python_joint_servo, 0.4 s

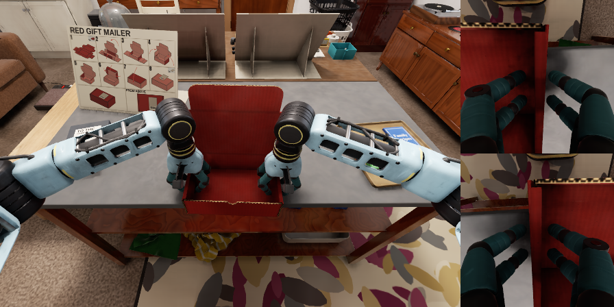R joints 68 39 -75 107 74 -95 -23, 442 -124 823, 0 0 -100, 4 100 0, 25, tips 19 -21 131, 19 21 131, -19 21 131, -19 -20 131. L joints 68 35 -74 103 73 -97 -28, 452 108 823, 0 0 -100, 4 100 0, 27, tips 19 21 131, 19 -22 131, -19 -22 131, -19 21 131. Torso joints 608. Base. Head 0 49. Camera 132 0 1310, 66 0 -75, 0 -100 0
right.servo_j([1.194, 0.683, -1.313, 1.869, 1.294, -1.665, -0.395])
right.gripper.move(0.025)
right.move_thumb(0.019, -0.021, 0.131)
right.move_index(0.019, 0.021, 0.131)
right.move_middle(-0.019, 0.021, 0.131)
right.move_ring(-0.019, -0.020, 0.131)
left.servo_j([1.182, 0.608, -1.288, 1.800, 1.271, -1.688, -0.482])
left.gripper.move(0.027)
left.move_thumb(0.019, 0.021, 0.131)
left.move_index(0.019, -0.022, 0.131)
left.move_middle(-0.019, -0.022, 0.131)
left.move_ring(-0.019, 0.021, 0.131)
torso.move(0.608)
base.move(0.000, 0.000, 0.000)
head.move(0.001, 0.848)

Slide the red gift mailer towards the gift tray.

right.servo_j([1.191, 0.689, -1.313, 1.876, 1.294, -1.664, -0.394])
right.move_thumb(0.019, -0.020, 0.131)
right.move_index(0.019, 0.022, 0.131)
left.servo_j([1.180, 0.613, -1.288, 1.806, 1.270, -1.687, -0.481])
left.gripper.move(0.026)
left.move_thumb(0.019, 0.020, 0.131)
left.move_ring(-0.019, 0.021, 0.130)
